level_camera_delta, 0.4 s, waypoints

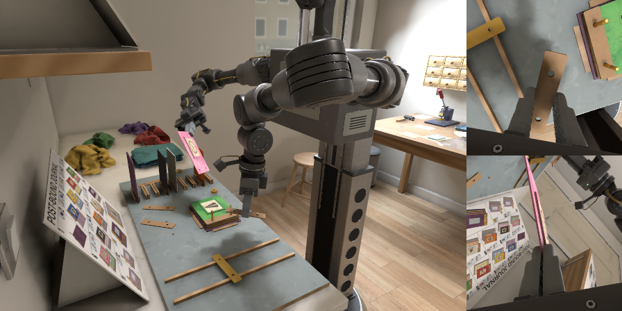R -153 302 983, 8 21 -97, 87 -49 -3, 1. L 29 440 714, -10 99 -1, 9 2 100, 23. Base. Camera 1371, 0 36 93, 100 1 0

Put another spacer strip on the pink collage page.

R550529443482533460499 L480497518503448492477 B500500500
